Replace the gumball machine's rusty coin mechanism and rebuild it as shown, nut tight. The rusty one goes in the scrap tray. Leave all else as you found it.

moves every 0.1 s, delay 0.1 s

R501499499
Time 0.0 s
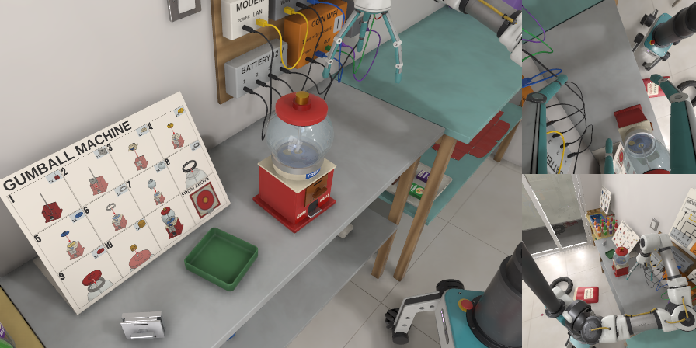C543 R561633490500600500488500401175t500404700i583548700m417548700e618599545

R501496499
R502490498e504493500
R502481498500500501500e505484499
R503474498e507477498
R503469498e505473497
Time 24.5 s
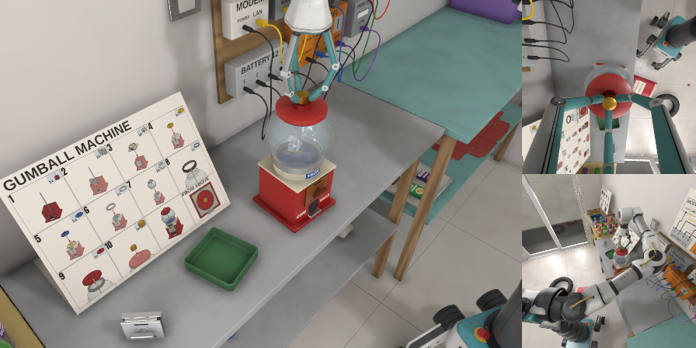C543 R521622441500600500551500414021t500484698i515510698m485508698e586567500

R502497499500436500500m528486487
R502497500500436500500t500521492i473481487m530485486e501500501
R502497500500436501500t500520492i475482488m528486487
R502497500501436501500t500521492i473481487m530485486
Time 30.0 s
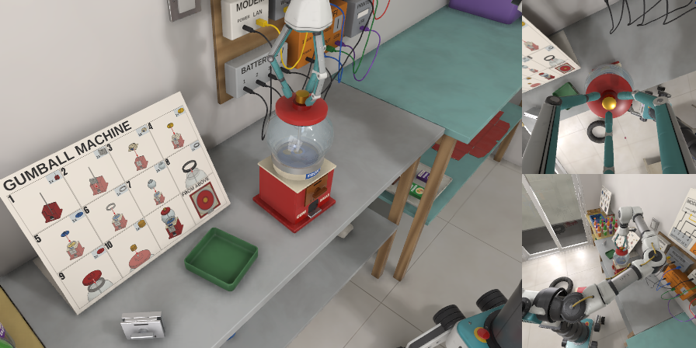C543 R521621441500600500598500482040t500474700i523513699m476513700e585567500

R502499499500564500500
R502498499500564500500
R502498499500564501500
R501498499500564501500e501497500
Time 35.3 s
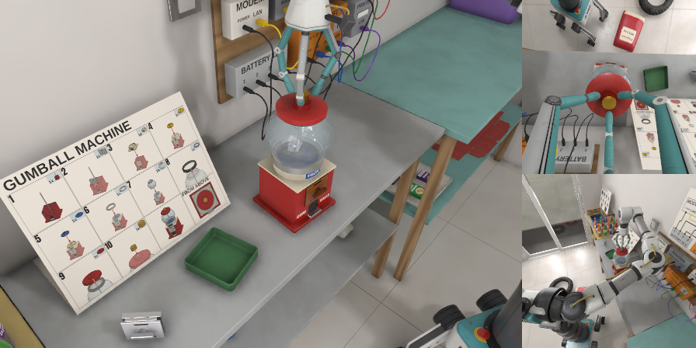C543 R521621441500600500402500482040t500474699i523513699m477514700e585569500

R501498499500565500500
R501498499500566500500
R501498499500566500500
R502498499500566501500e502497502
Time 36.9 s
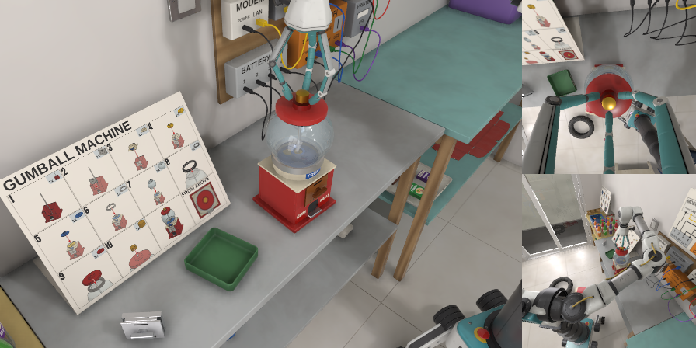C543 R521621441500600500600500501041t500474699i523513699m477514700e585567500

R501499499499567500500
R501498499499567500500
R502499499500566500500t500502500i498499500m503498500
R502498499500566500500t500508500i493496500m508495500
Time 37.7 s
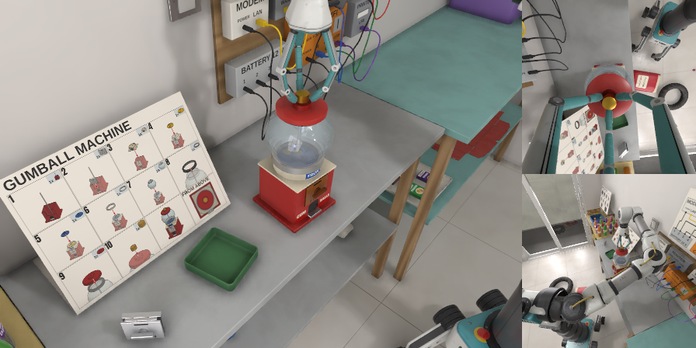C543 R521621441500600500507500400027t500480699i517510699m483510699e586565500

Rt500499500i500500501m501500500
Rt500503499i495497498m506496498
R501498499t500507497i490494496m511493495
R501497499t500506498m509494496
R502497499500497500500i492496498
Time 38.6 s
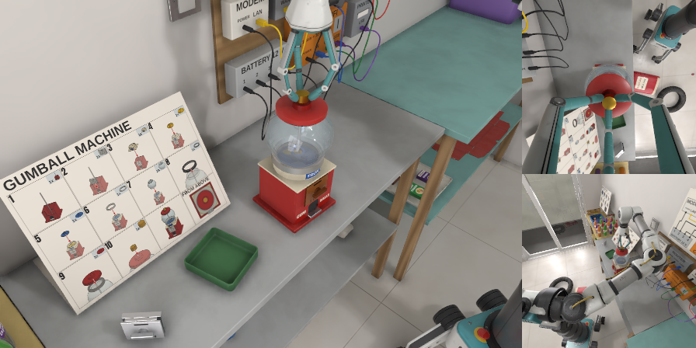C543 R521621441500600500529500404024t500482699i515510699m484508699e586566500

R501497499501435500500m515494495
R502497499501435500500i489491495
R502497499501435500500e500500500
R502498500500436500500
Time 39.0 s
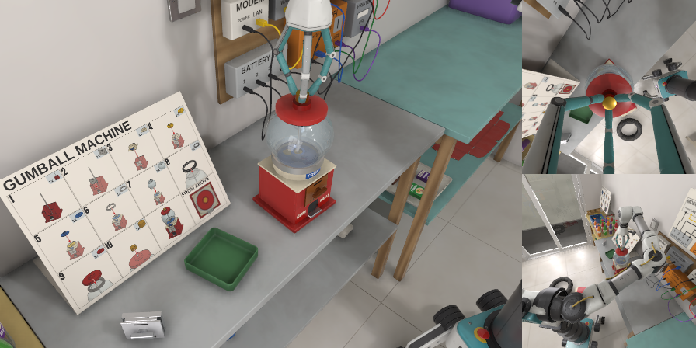C543 R521621441500600500589500455023t500483699i515510699m484509699e585567500

R502497500500436500500
R502498500500435500500
R502498500500435500500t500508497i490491496m515495495
R502497500500435500500
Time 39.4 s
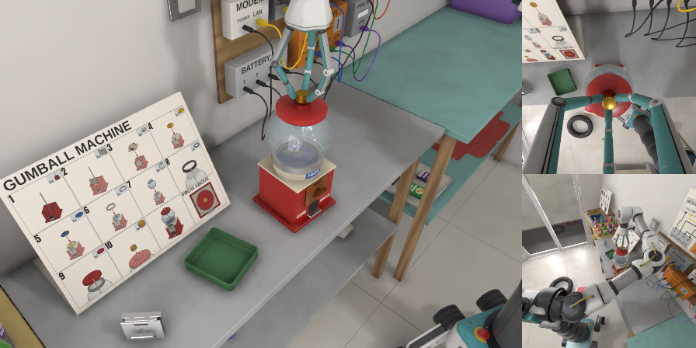C543 R521621441500600500594500534023t500482699i515510699m484508699e585567500

R502497500500435500500e500500500
R501498499501435501500
R501498499500435501500
R501497500500436500500
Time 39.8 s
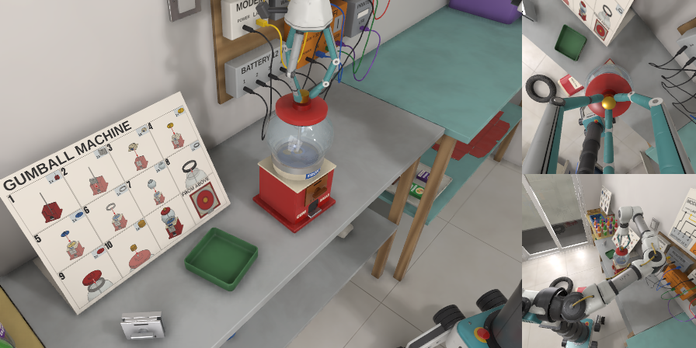C543 R521621441500600500530500595023t500482698i516509699m484509699e585568500

R501497500500436500500
R501498499501435500500e500501500
R501499499501435500500i488495496m513495496
R501499499501439500500
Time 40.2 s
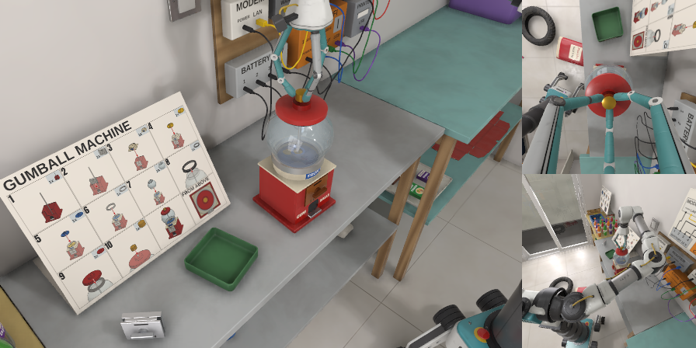C543 R521621441500600500461500592023t500482698i517507699m486510699e585568500

R501499499500458500500
R501499499500479500500m512494496
hold
R502498499t500505499i492497498m508496498
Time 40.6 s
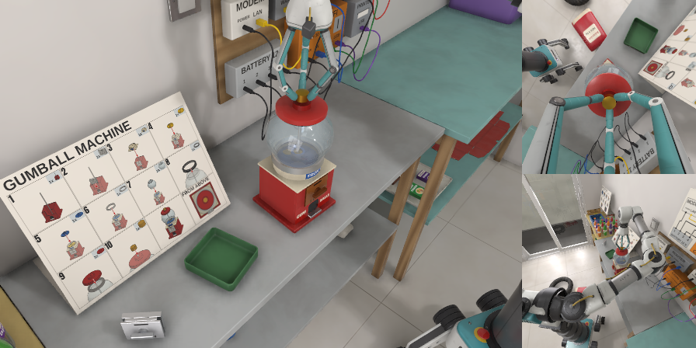C543 R521621441500600500417500556023t500482698i516508699m486510699e585569500

hold
R502497500m508495497
R502493500i491497497
R503488500
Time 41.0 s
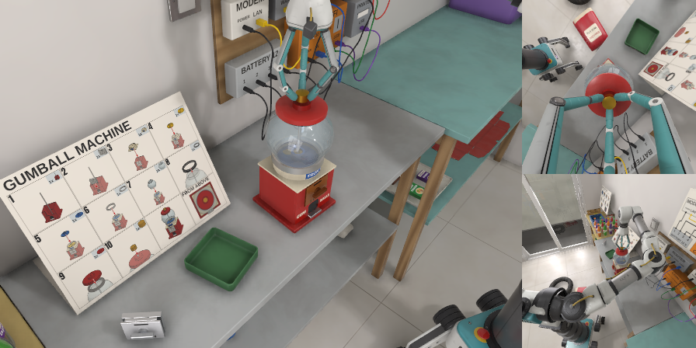C543 R521621441500600500417500555024t500482699i517509699m485510699e585569500

R509484501500503500500
R519483503500506500500
R535489507500512500500
R549497511500517500500t500507498i491496497m510495496e525504532
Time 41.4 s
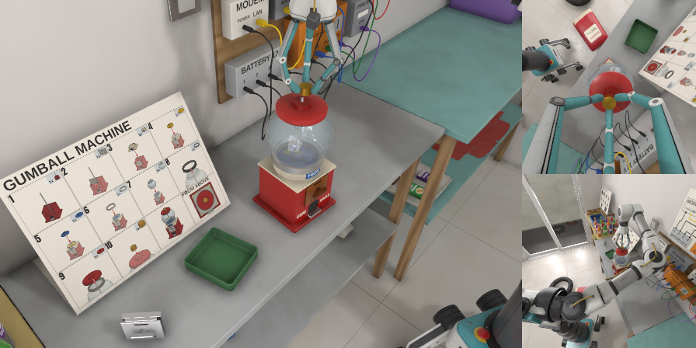C543 R524617442500600500419500558024t500482699i516509699m485509699e586568501

R559503514500521500500t500508498i489495497m512494496
R560508515500522500500t500509497i488494495m513493495
R555517513500522499500
R546529510500521499500
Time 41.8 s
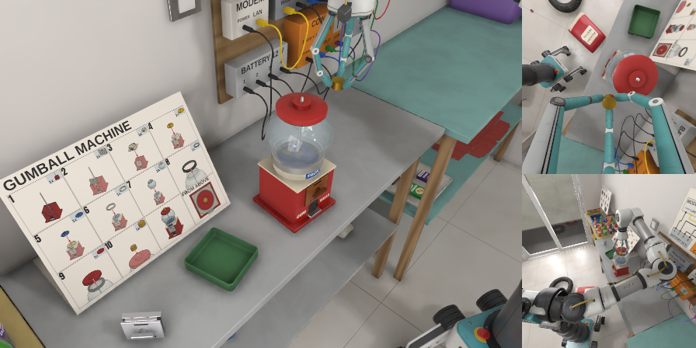C543 R545618447499600500437499578023t500482698i516509699m485510699e598571516

R534542507499521499500i488494496m513492495
R524551505499522499500
R519557504500522499500
R517559503500522499500
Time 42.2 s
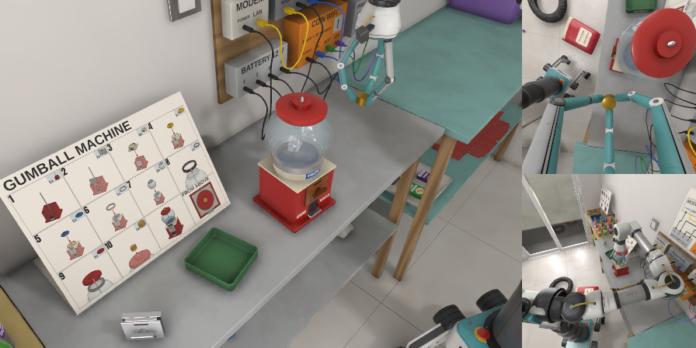C543 R556631450499600500457499590023t500483698i516509698m485510699e604576522

R516559503500521500500
R515559503499521500500
R512559502499521500500
R509559501500522500500e505508505
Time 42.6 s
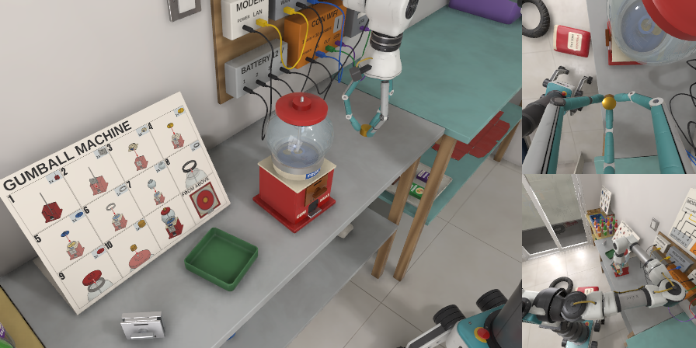C543 R562656452500600500487500599023t500482698i516509699m485510699e610583526

R507560501500522500500e501506501
R505559500500521501500
R504554501500518501500
R504547500500513501500
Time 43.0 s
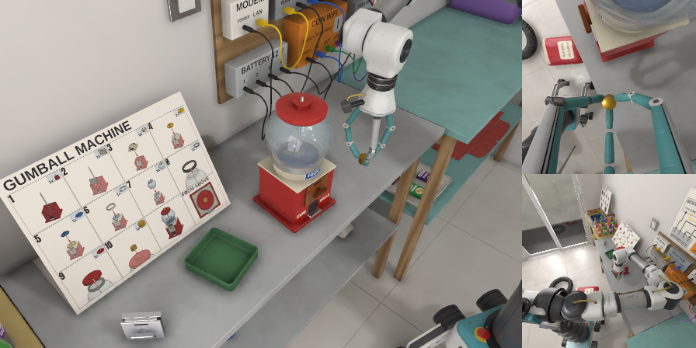C543 R564679452500600501514499599023t500483698i516509699m485510699e608586525

R503537500500508501500
R502529499
R502517500
hold
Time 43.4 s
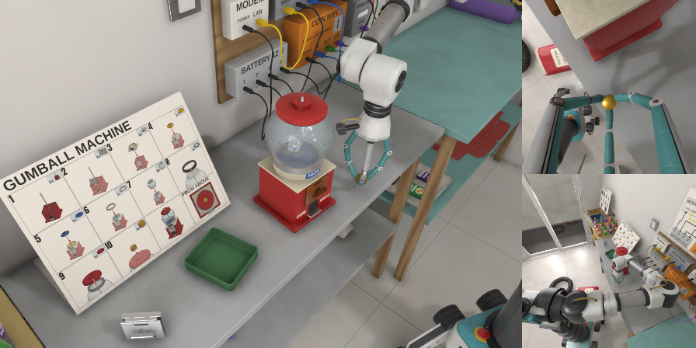C543 R564692452500600501524499597023t500483698i516509699m485510699e606589524

hold
R501498499i487495496m512491495
hold
R501499499
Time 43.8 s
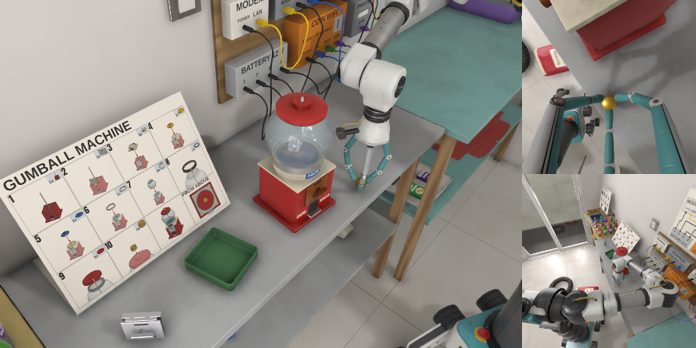C543 R564693453499600501524500597023t500483698i515510698m484509699e606589524

R501503499499500500500i489494496m514493495
R501508498499500499500
R500509498
R500507498
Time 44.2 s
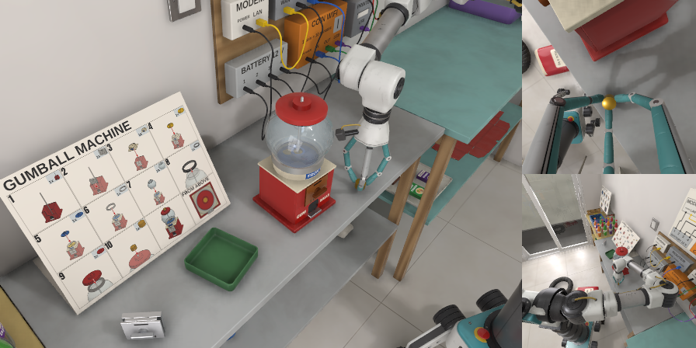C543 R564695452500600500524500597023t500483698i515510698m484509699e606589523

R501504498
R502501499i489493497m514494495
hold
hold
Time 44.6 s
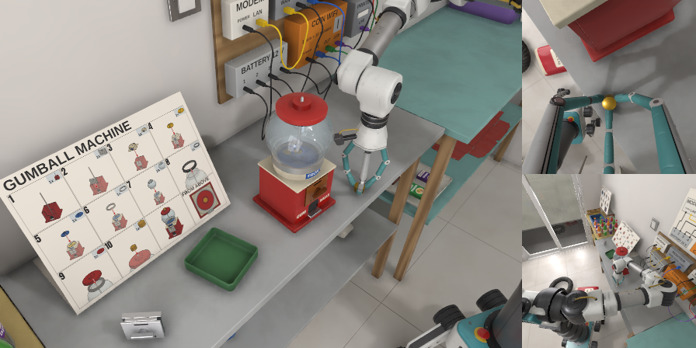C543 R564697452500600500524500597023t500483698i516510699m485509699e605590523

Rt500504499i494496498m507496498
Rt500499500i499500500m500499500
Ri500501500m499500500
Rt500499500i501501500m498501500
Rt500498500i502501500m498501500
Rt500497500i502501500m498501500
Rt500494500i504502500m495503500
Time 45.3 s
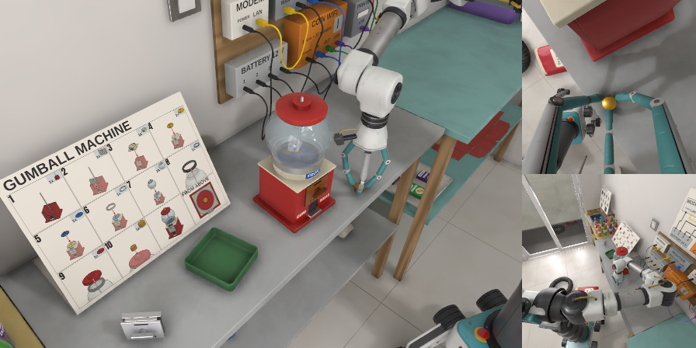C543 R564697452500600500524500597029t500480698i518511699m482511699e605590523

Rt500495501i504502500
hold
Ri502501500
Rt500499500m499500500
hold
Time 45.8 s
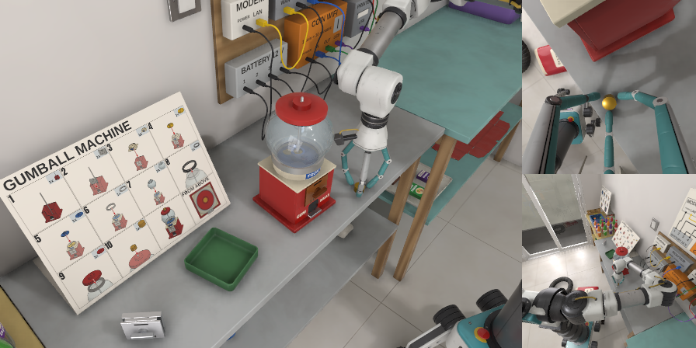C543 R564697452500600500524500597041t500473699i523514699m477513699e605590523

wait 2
R501487500t500497500i503501500m497502500
R501473499500501500500
R500456498500507500500t500492500i507504500m493504500
R500444498500514500500t500488500i511506500m490506500
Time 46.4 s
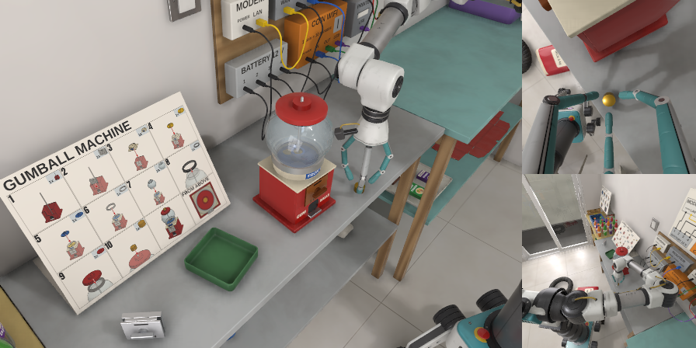C543 R564692452501600500525500597047t500470699i526515699m474515699e606589524

R499437498500519500500t500484500i514508500m486508500
R498434497500520500500t500484500i515509500m485509500
R497434495500521500500t500484500i515509500m485509500
R496434494501521499500t500484500i515509500m485509500e497487499
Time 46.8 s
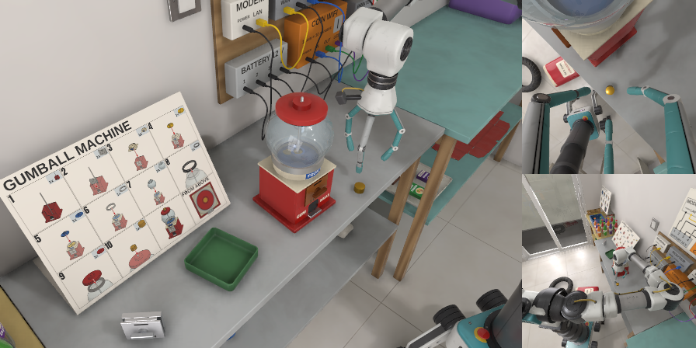C543 R563669451500600499546501589086t500450699i543525700m457525700e610585526

R493435491501521499500t500483500i515508500m485508500e491486494
R490435489501521499500t500483500i515508500m485508500e488484490
R488436486500521500500t500483500i515508500m485508500e484485487
R486437485500521500500t500484500i515509500m486509500e482481484
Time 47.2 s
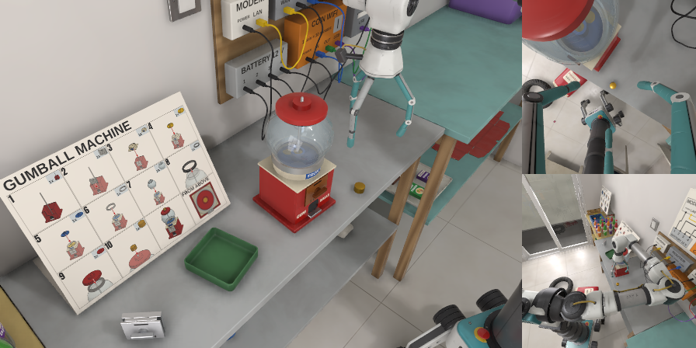C543 R560646448500600499568500573132t500427700i562536700m437536700e607580524

R484439485500521500500t500484500i514509500m486509500
R479443486501521500500t500486500i512507500m487508500
R469453489501522500500
R458463491500522500500m497501500
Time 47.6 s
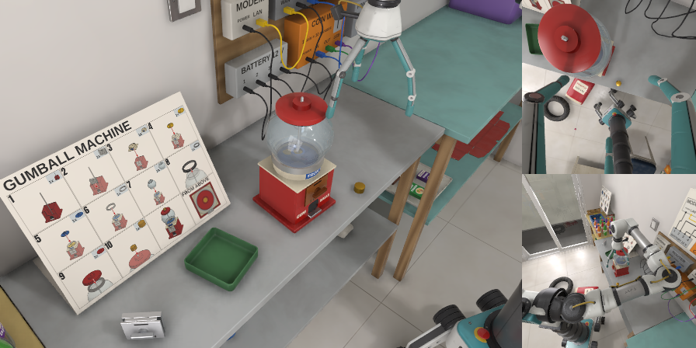C543 R551623443500600500587500550175t500405699i582547700m417548700e597571515

R448474495500521500500
R443482497500521500500
R443488498500520500500
R448493498501518501500
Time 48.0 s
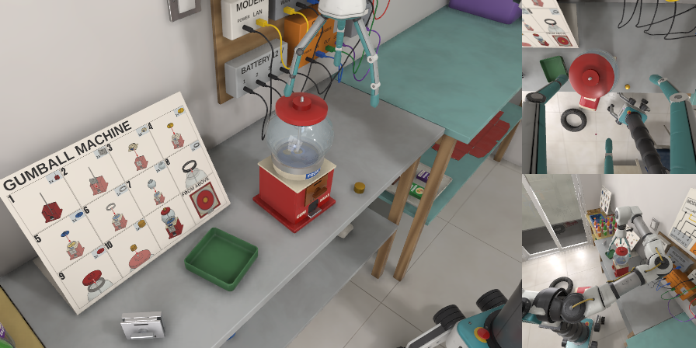C543 R533616441501600499596499528175t500405700i582547700m417547700e591568507

R465504499501512501500
R483514500501506502500e495502494
R496514500
hold
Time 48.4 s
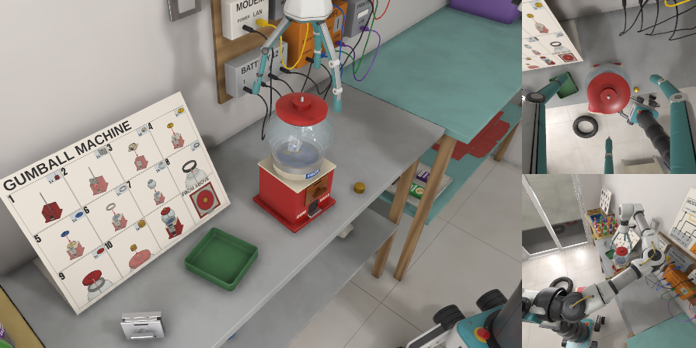C543 R521618441501600500599499514175t500405700i582547700m417547700e585566499

hold
R501499499
hold
R501500500t500503500i498499500m502499500
R502508499t500503501i497498501m504498501
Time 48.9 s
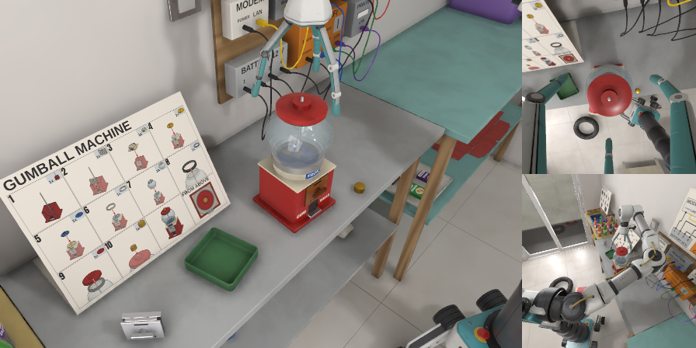C543 R521619441500600500599500514175t500405700i582547700m417547700e585567499

R502517499t500508502i491495503m510495503
R502528499t500501500i499500500m501500500
R501536499t500504501i496498501m504498501
R501540499t500496499i504502498m495502498
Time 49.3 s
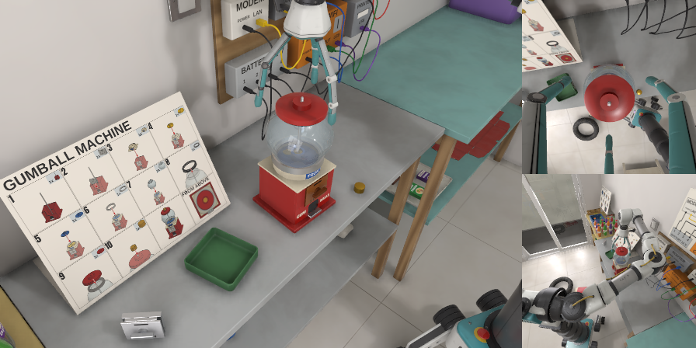C543 R521626441500600500599500514165t500410701i577545701m423544701e585569500

R501539499t500500499i502501498m498501498
R502533499t500501498i500500498m500500498
R502527499t500503499m503499499
R502521499t500504500i496498500m504498500
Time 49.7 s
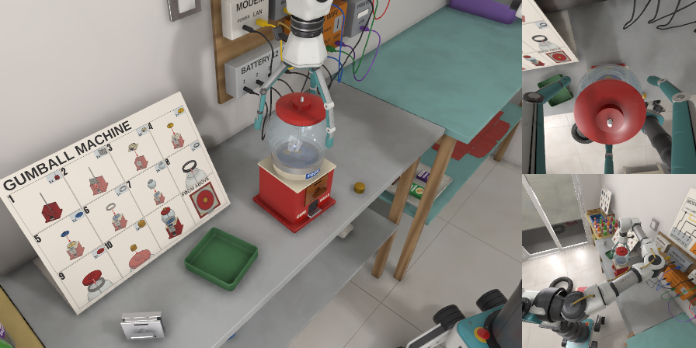C543 R521640441500600500599500514165t500411699i577544700m423544699e585574502

R502517499t500506502i494496502m506496502
R502510500t500502500i498499500m501499500
R502504500
hold
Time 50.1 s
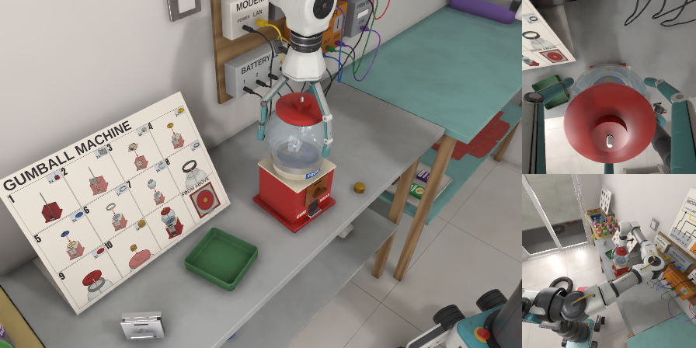C543 R521646441500600500599500514155t500416700i573542700m427542700e585577502

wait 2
Rt500506500i496497500m505497500
Rt500512500i491495500m510495500
Rt500512500i490494500m510494500
Rt500502500i499500500m501499500
